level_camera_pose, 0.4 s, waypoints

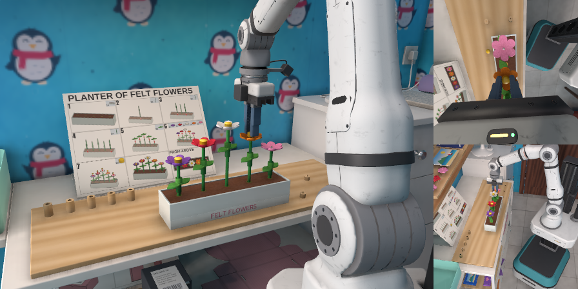R 89 242 857, 0 100 0, 44 0 -90, 16. Base. Camera 454, 0 31 95, 100 -1 0
R522560464500600500544500410016 B500500500

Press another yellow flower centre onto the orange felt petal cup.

R522562464500600500544500410000
